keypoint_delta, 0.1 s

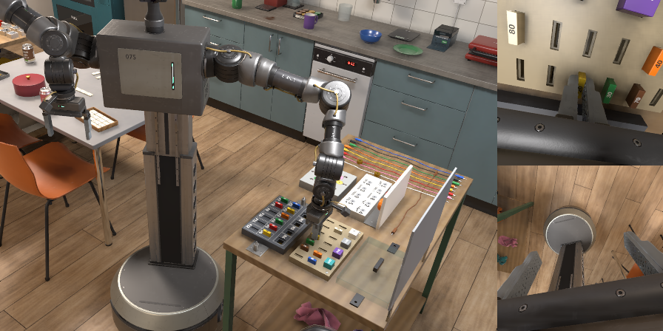R -513 813 1364, 0 100 0, -100 0 9, 110. L 302 1154 1329, 0 100 0, -58 0 -82, 8. Base. Camera 1169, 3 55 83, 100 -6 0

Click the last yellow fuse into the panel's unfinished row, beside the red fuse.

R500500500 L499477500505501507496500494 B500500500
